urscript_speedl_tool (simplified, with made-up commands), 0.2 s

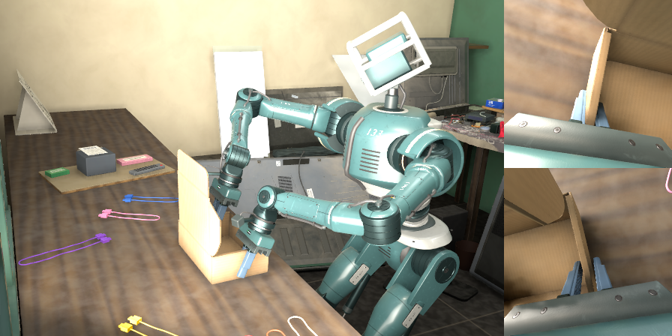R -90 662 1480, -31 94 -14, -44 0 90, 22. L -7 697 1252, -36 92 -18, -44 0 90, 9. Base. Camera 1516, 1 31 95, 100 -3 0

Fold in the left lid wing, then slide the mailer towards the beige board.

right: speedl(in_tool([0.004, -0.002, 0.001, 0.00, 0.00, 0.00]), a=5)
right: rq_move(204)
left: speedl(in_tool([0.000, 0.000, 0.000, 0.00, 0.00, 0.00]), a=5)
left: rq_move(240)
set_base([0.000, 0.000, 0.00])
